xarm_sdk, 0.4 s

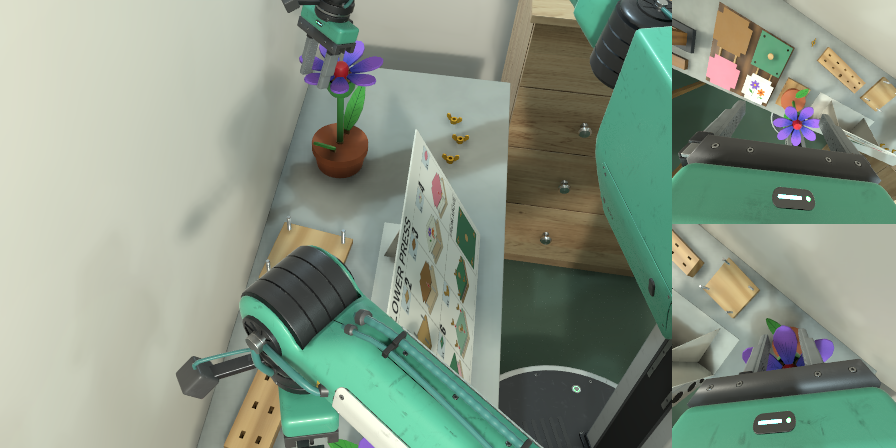R 514 -532 268, 28 16 -95, 51 -86 1, 42. L 600 241 463, 0 0 -100, 0 -100 0, 110. Base. Camera 614 553 1143, -8 -63 -77, -99 13 0
right.set_servo_cartesian([513.6, -532.0, 268.0, 179.7, -18.8, 31.0])
right.set_gripper_position(328)
left.set_servo_cartesian([600.2, 241.2, 463.2, -179.9, 0.1, 0.0])
left.set_gripper_position(850)
base.move(0.0, 0.0, 0.0)

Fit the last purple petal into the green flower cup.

right.set_servo_cartesian([451.7, -549.1, 298.3, 179.9, -15.9, 31.0])
left.set_servo_cartesian([600.2, 241.3, 463.2, -180.0, 0.2, 0.0])
base.move(0.0, -0.1, 0.0)
